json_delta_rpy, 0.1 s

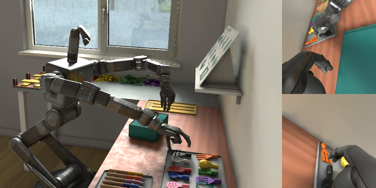R 801 -170 41, 42 4 -91, 90 7 42, 87, tips 11 -2 125, 23 99 125, 6 100 126, -10 40 66, -21 39 60. L 627 87 134, -1 0 -100, -61 79 1, 57, tips 15 -9 124, 24 -80 125, 6 -84 125, -9 -40 66, -22 -39 59. Base. Camera 1130 -1481 731, -37 88 -30, 92 40 4

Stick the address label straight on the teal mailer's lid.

{"right": {"position": {"x": -2.3, "y": 3.0, "z": -0.1}, "grip": 0.95, "thumb": {"thumb_x": 1.4, "thumb_y": -0.8, "thumb_z": 0.0}}, "left": {"grip": 0.52, "thumb": {"thumb_x": 0.0, "thumb_y": -1.2, "thumb_z": 0.0}, "index": {"index_x": 0.0, "index_y": 1.6, "index_z": 0.0}, "middle": {"middle_x": 0.0, "middle_y": 1.5, "middle_z": 0.0}}}
